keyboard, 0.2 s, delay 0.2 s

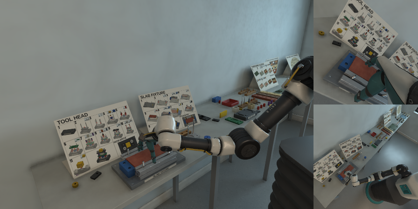R -67 539 796, -8 100 6, -60 -9 80, 96, tips 15 -9 124, 24 102 125, 6 103 126, -10 40 66, -21 39 60. Base. Camera 664, -1 35 94, 100 4 0

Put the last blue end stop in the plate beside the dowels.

> d31 r5 w22 k2 e1 j1
